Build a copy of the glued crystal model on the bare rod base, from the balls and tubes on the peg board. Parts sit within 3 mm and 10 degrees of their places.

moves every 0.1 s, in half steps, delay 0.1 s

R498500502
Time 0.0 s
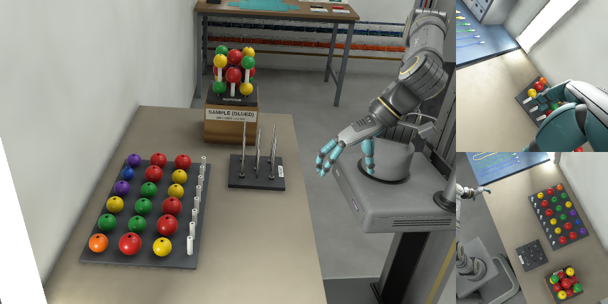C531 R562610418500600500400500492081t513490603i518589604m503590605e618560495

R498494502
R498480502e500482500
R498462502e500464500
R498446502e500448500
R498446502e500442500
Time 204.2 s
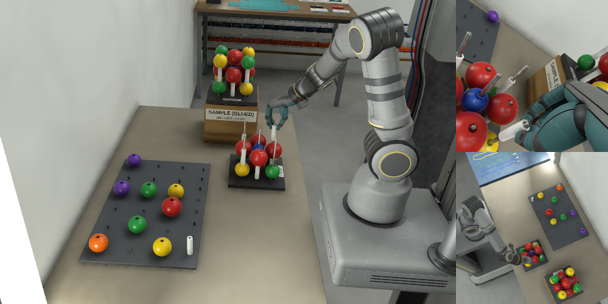C531 R543649531498600500416498554004t513530604i518550605m504541604e574555458

R500532500
hold
hold
hold
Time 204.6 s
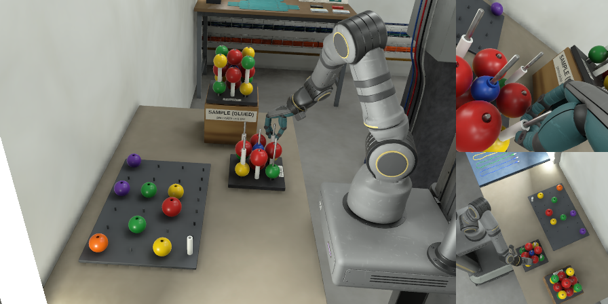C531 R543656531498600500416498554004t513530604i518550605m504541604e569557461

hold
R498496501t501504499i500496499
R498494501t500501500i500499500
R498492501t500499500i500501500m500501500
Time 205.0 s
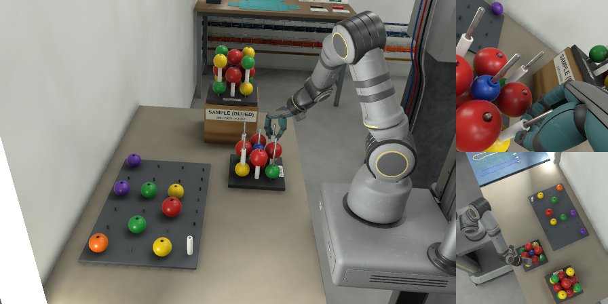C531 R543656531498600500416498554004t513530604i518550605m504541604e569557461

R500490500t500499500i500501500m500502500
R500484500t500498500i500502500m500503500
R500472500t500498500i500502500m500503500
R497448500t500497500i500503500m500503500e534482475
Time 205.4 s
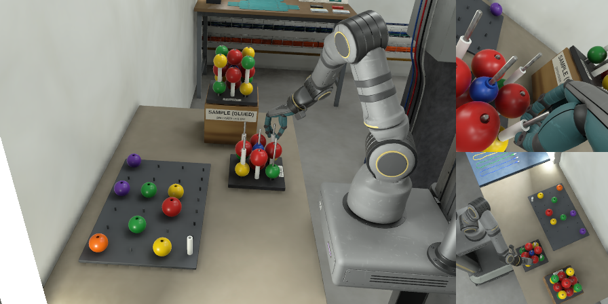C531 R543655531498600500416498555007t513528604i518552605m504543604e570557460

R497424500t500498500i500501500m500509501
R492404499
R486400499t500498500i500501500m500508501
R464406494t500496501i500503500m500506501
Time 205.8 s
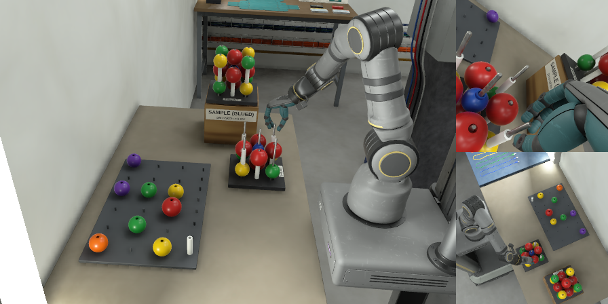C531 R542646531498600500416498554014t513525604i518554605m504551605e577554456

R442420483
R423436470
R415450456t500499500m500501500
R412462440
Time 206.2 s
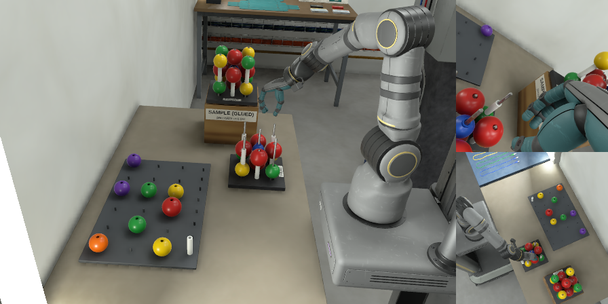C531 R536633529498600500416498554022t512522605i518557605m503557605e589551454

R411470426
R412480412
R414488402
R424496402499504498500
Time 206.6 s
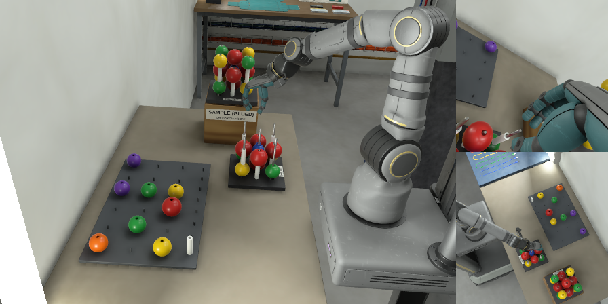C531 R523628519498600500416498554023t512521605i518557605m503557605e596551454

R434502407498508494500
R442506413495512491500
R446510415494518487500
R447514411493524485500
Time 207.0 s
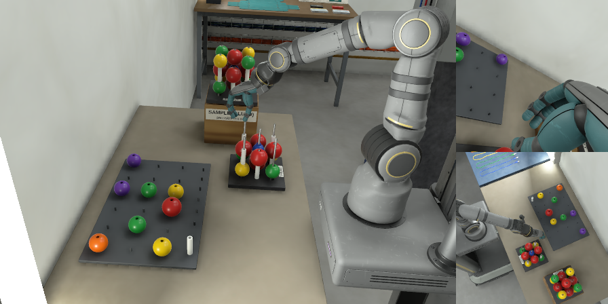C531 R513628505500600500418500557023t512521605i518557605m503557605e595551452

R447518404492528484500
R445524392492534484500
R443528381492540484500
R442536369491546486500
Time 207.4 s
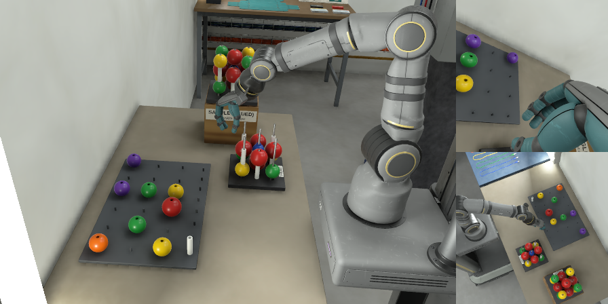C531 R505630491508600495426509566023t512521605i518557605m503557605e589551450

R444540362494550489500
R447546360495552494500
R451550359499552498500
R455554358504552505500
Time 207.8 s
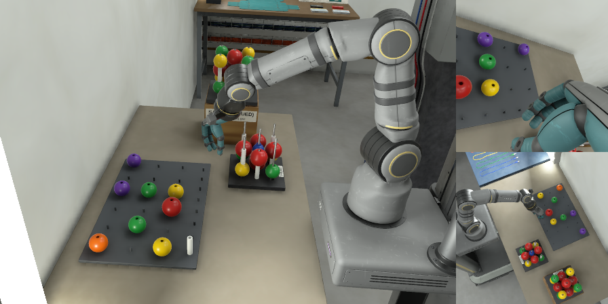C531 R497635471513599489444516581023t512521605i518557605m503557605e578552446

R457558357509550508500
R463562357513548510500
R466568362517544512500
R472570378517538512500
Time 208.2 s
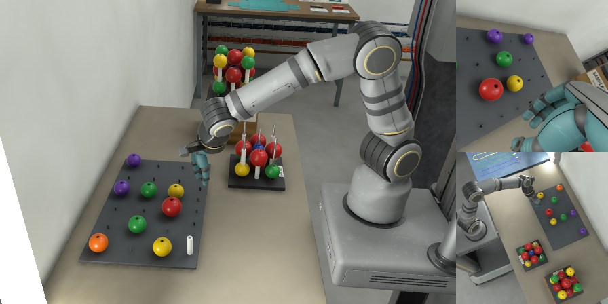C531 R490644450508599489467513594023t512521605i518557605m503557605e567557437

R477570397519532510500
R484560427515522509500
R492548455509516505500
R497530477505508503500
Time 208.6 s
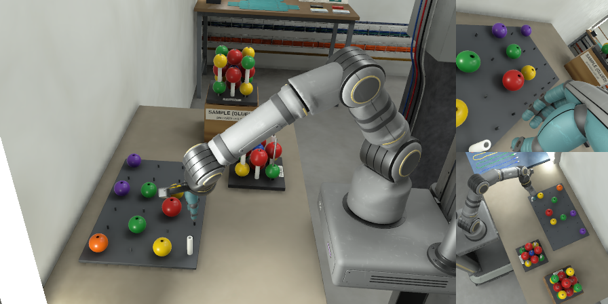C531 R486654433501600498484502599023t512521605i518557605m503557605e558566425

hold
hold
hold
R500500503
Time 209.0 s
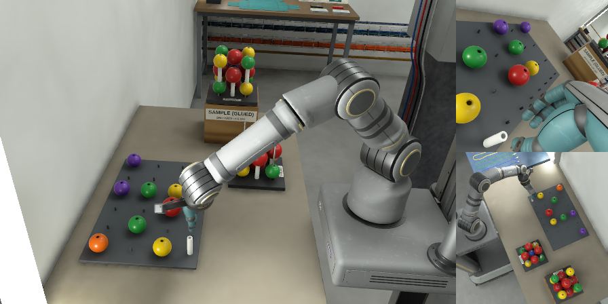C531 R485658430500600500488500599023t512521605i518557605m503557605e556569422

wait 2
R500506503
R500516503
R500536503
R500550503
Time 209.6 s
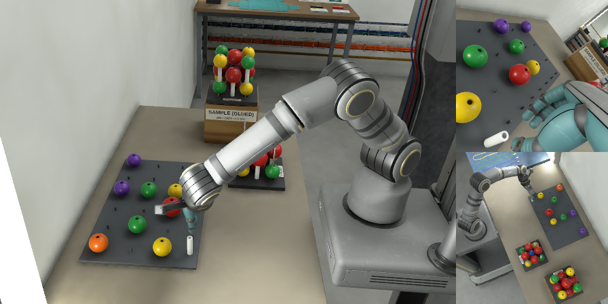C531 R485659431500600500488500599023t512521605i518557605m503557605e556570422

R500558503
R498556501t500504500i500497500m500497500
R500544503t501504499i500498499m500498499
R498532501t501508498i499496499m500497499
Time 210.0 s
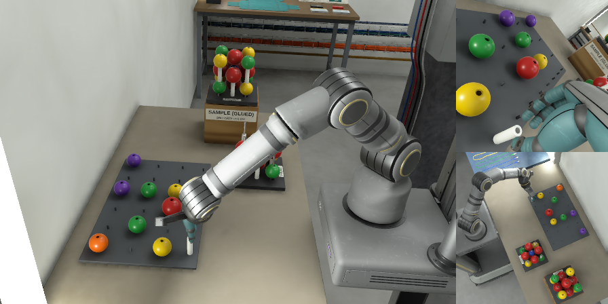C531 R485667431500600500488500599020t513523605i518555605m503556605e553573420

Rt500501500i500499500m500499500
Rt500503500i500498500m500499500
Rt500504500i500497500m500499500
Rt500500501i500499500
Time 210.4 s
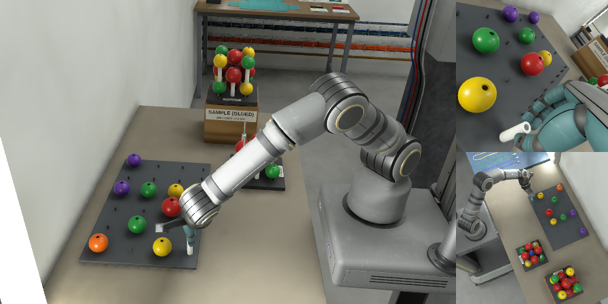C531 R485670431500600500488500599014t513527604i518553605m504554605e551575419

R501500502t500503500i500497500m500496500
Rt500498500i500501500
Rm500496500
Ri500502500m500496500
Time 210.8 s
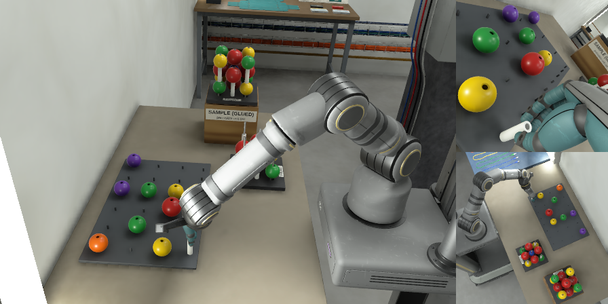C531 R485670431500600500488500599011t513528604i518552605m504550605e551575419

Rm500496500
Rm500496500
Rt500499500i500501500m500496500
Rm500496500
